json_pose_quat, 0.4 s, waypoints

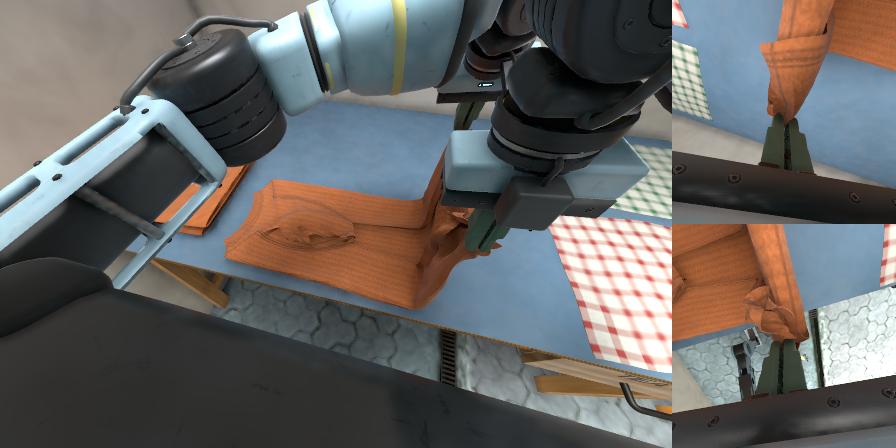R 372 -108 1033, -1 -16 -99, 0 -99 16, 2. L 627 -109 1032, 41 -14 -90, -1 99 -16, 3. Base. Head 14 54. Camera 201 17 1252, 56 14 -81, 25 -97 0
{"right": {"position": [0.372, -0.108, 1.033], "rotation": [0.079, 0.997, -0.003, -0.005], "gripper": 0.002}, "left": {"position": [0.627, -0.109, 1.032], "rotation": [0.207, -0.020, 0.975, -0.078], "gripper": 0.003}, "base": [0.000, 0.000, 0.000], "head": [0.250, 0.951]}

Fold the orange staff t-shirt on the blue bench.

{"right": {"position": [0.371, -0.069, 1.064], "rotation": [0.074, 0.997, -0.002, -0.006], "gripper": 0.000}, "left": {"position": [0.626, -0.070, 1.063], "rotation": [0.205, -0.016, 0.976, -0.074], "gripper": 0.004}, "base": [0.000, -0.001, 0.000], "head": [0.249, 0.948]}
